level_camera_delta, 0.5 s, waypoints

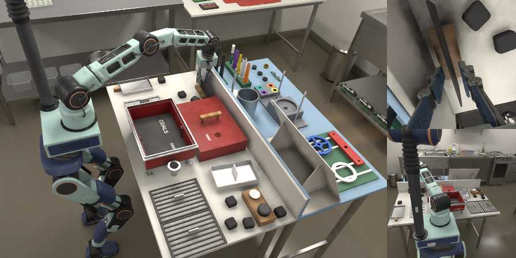R 116 1065 1458, -5 99 13, -94 0 -35, 30. Base. Camera 1940, 4 70 71, 100 -6 0

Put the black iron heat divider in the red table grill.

R500504500500500500470 B500500500
